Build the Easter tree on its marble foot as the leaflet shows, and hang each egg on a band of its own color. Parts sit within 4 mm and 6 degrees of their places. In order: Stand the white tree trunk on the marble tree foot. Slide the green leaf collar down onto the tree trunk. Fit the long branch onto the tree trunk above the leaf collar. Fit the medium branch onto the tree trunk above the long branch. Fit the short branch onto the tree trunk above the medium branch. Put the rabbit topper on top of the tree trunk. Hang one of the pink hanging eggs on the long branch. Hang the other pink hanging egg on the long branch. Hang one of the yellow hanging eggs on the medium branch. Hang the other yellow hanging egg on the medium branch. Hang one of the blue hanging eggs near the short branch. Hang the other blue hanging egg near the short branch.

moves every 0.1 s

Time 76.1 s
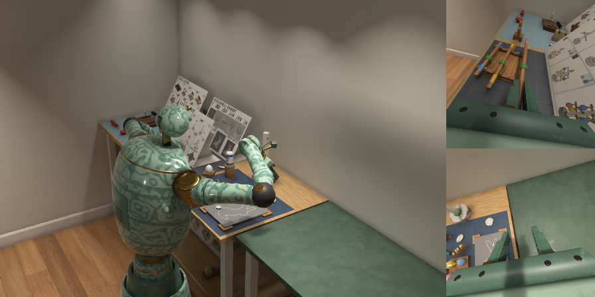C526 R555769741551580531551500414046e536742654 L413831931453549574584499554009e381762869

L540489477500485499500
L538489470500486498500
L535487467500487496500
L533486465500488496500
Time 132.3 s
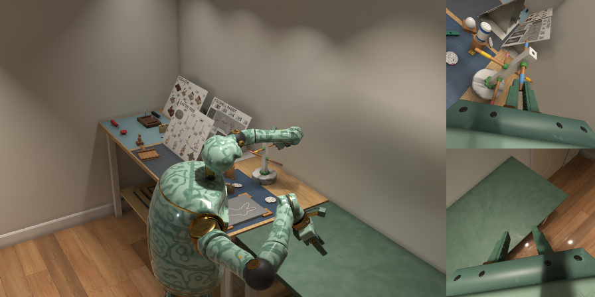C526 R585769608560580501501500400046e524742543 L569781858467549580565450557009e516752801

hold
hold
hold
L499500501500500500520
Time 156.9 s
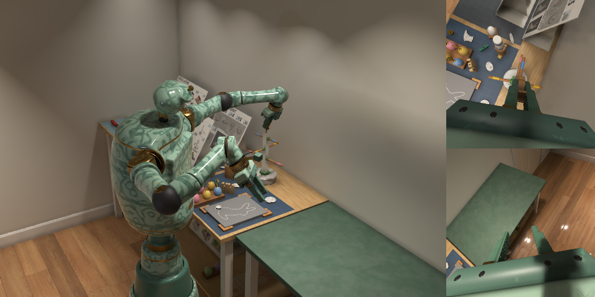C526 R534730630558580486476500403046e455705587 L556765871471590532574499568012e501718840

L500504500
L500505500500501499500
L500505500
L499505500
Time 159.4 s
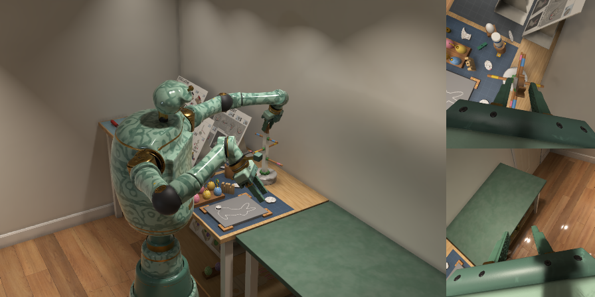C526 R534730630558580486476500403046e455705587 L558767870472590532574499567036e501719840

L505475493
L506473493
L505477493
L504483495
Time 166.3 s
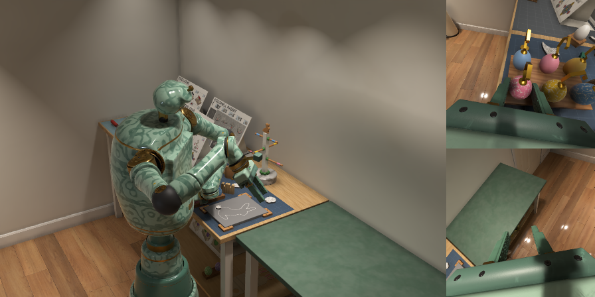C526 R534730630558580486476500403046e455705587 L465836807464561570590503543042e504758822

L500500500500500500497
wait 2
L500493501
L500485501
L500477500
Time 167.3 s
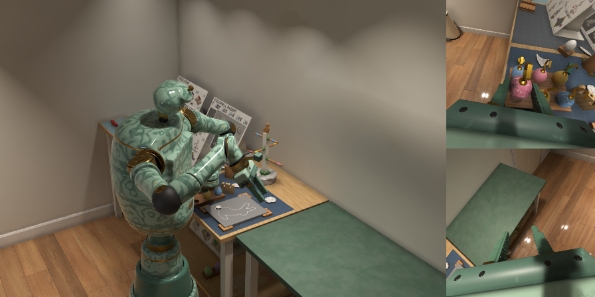C526 R534730630558580486476500403046e455705587 L465820807464562570590503543042e506749828

L518468493500506502500
L534476492500510502500
L548485493499514503500
L554494498499516503500
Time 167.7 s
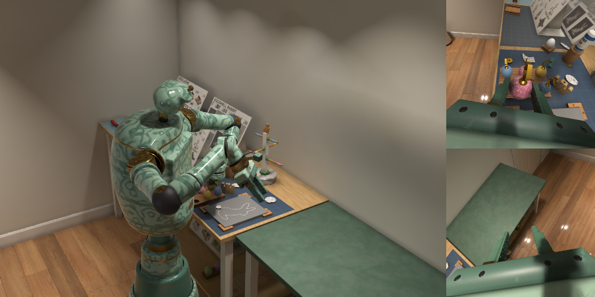C526 R534730630558580486476500403046e455705587 L480809804472562573595507530042e513740825

L556500503499516502500e503492500
L556504508498516502500
L556506511498517502500
L556506513498517502500
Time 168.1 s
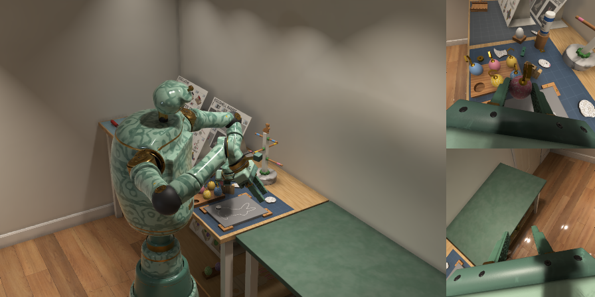C526 R534730630558580486476500403046e455705587 L504810807488564576599512506042e512737827

L556505515498518502500
L555505517497518501500
L555505519497519500500
L555506520498519499500
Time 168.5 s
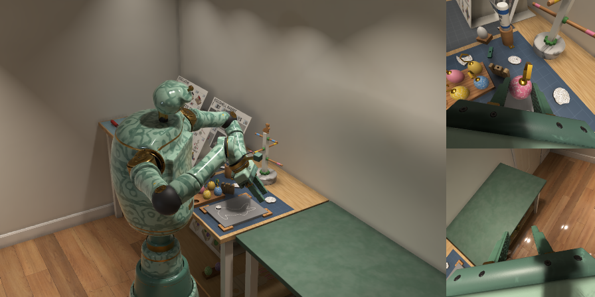C526 R534730630558580486476500403046e454705587 L528813814505566575597516480042e506739832

L554507521498519498500
L553508522497520497500
L552508523497520496500
L551509524498520495500
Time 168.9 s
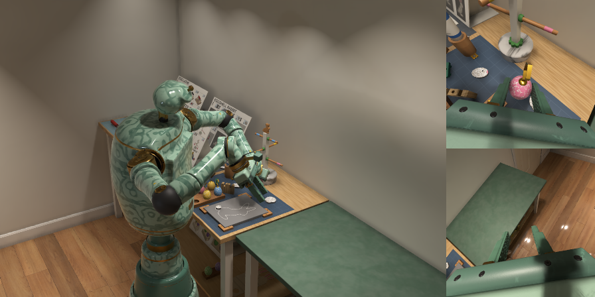C526 R534730630558580486476500403046e454705587 L551817824526568568588513454042e502738836

L549511525499520495500
L547511526500520494500
L544511527500519493500
L539511525500518494500
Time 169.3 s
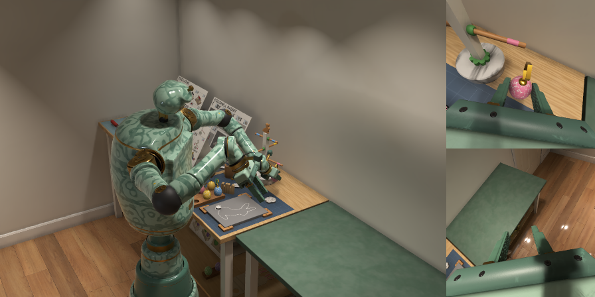C526 R534730630558580486476500403046e454705587 L572822836548566558572507431042e501738837

L532509521500516494500
L522506514500511495500
L513504508501507497500e502500498
L506502503
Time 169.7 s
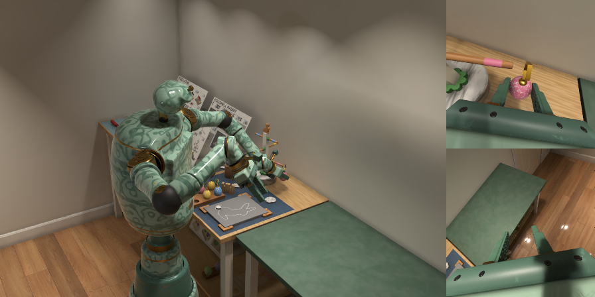C526 R534730630558580486476500403046e455705587 L582825843561562549560504420042e501740836

L502500501500502499500
hold
hold
hold
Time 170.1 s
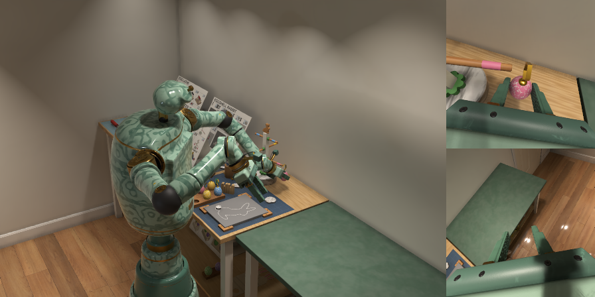C526 R534730630558580486476500403046e455705587 L583825843562562548558504419042e501739836

hold
hold
L498500504499499501500
L497500508498498502500
L495500510
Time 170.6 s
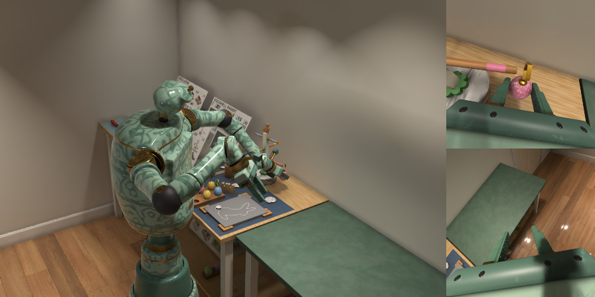C526 R534730630558580486476500403046e455705587 L582825845560564548560504420042e501739836

L493500511499499501500
L491500512
L490500511
L491501510
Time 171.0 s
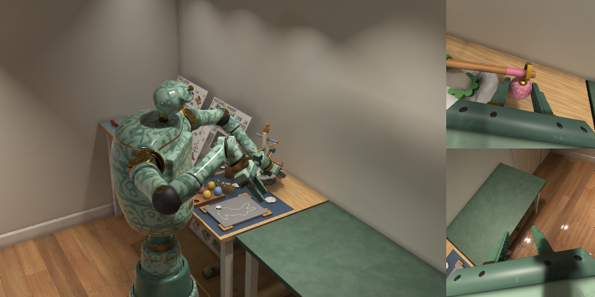C526 R534730630558580486476500403046e455705587 L578826850560564548560504420042e498738839

L492502508
L495504505
L498506502
L500506500
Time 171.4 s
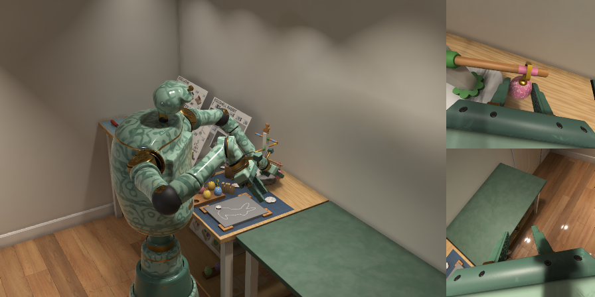C526 R534730630558580486476500403046e455705587 L576828852560565548560503420042e497738839

L500504500
hold
hold
hold
L500500500500500500512
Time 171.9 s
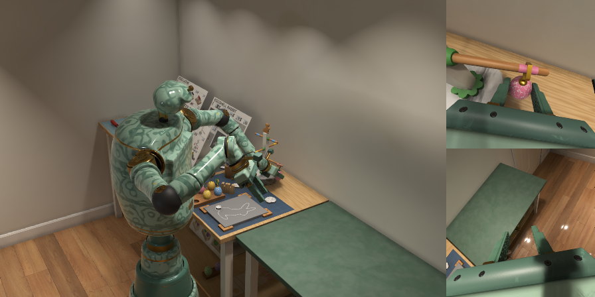C526 R534730630558580486476500403046e455705587 L576829852560565548560503420042e498739839

hold
hold
hold
L497497498
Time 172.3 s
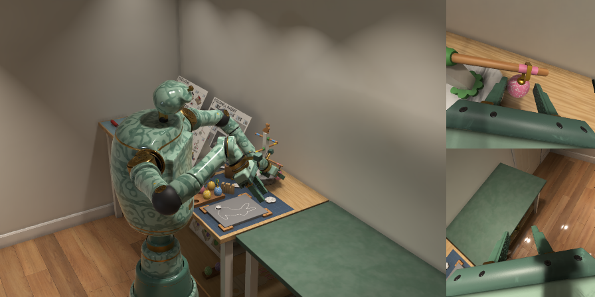C526 R534730630558580486476500403046e455705587 L576829852560565548560503420054e498739839

L493493495
L488488491
L483483488
L482484479
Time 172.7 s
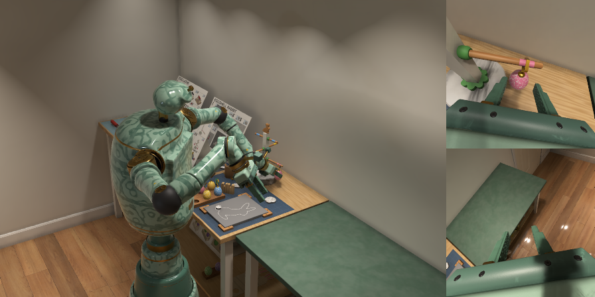C526 R534730630558580486476500403046e455705587 L571824848560565548560503420054e494735842

L485490467501499501500
L488497457501498502500
L490501450500498503500
L488500447500499504500e518509485
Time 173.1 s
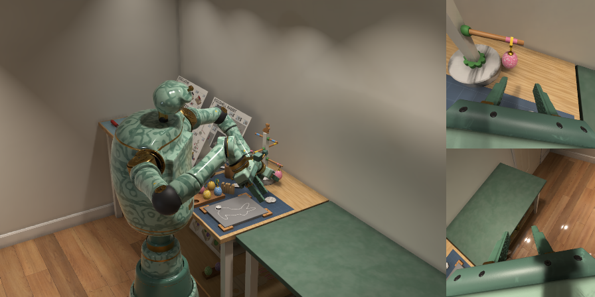C526 R534730630558580486476500403046e455705587 L566822831557566549562505422054e496737840

L484497447499500504500
L482494449498500503500
L479492449497501504500
L478490450496502504500
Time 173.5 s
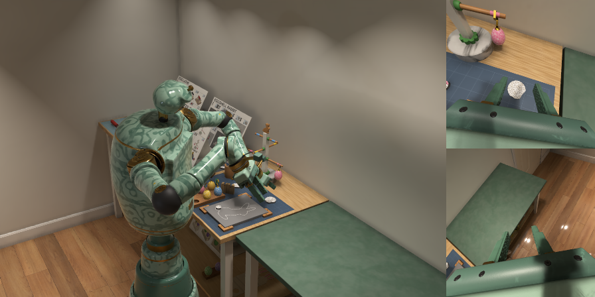C526 R534730630558580486476500403046e455705587 L559819807554570547561506421054e502740835

L476489451496502504500
L476489454496501504500
L477491458496501504500e514507484
L481493466497501503500
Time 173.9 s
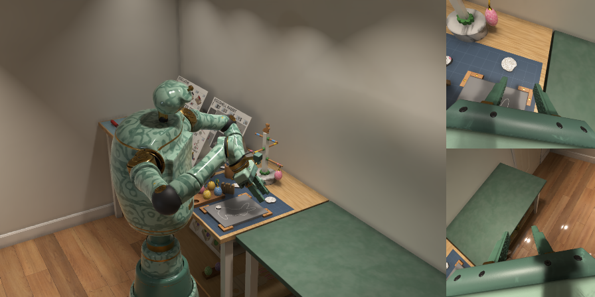C526 R534730630558580486476500403046e455705587 L550815789551575542559504419054e507743829

L488495477498501502500
L493498487
L497500495
hold
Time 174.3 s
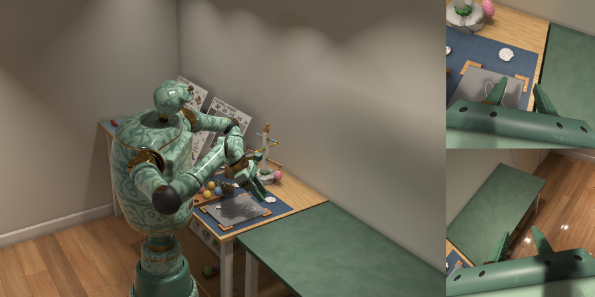C526 R534730630558580486476500403046e455705587 L545814780550577539558504419054e509745826

hold
hold
B498502500
B494506500
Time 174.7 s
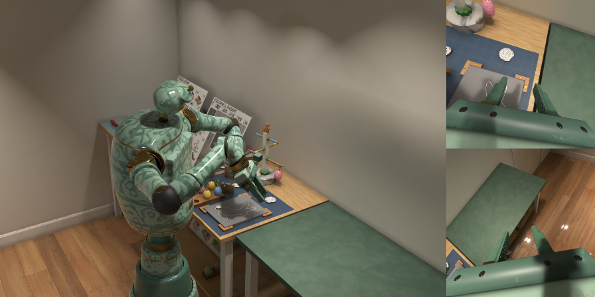C526 R534730631558580486476501403046e454705587 L545814781550577539558504419054e509745826

B490510500
B487513500
B483517500
B479521500
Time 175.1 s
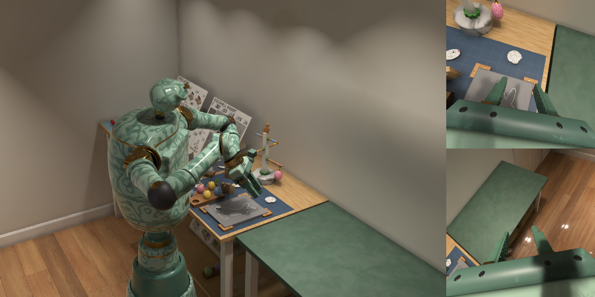C526 R529730639558580486476501403046e450705594 L540814789550577539558504419054e505745833

B476524499
B473526499
B470529500
B468532500
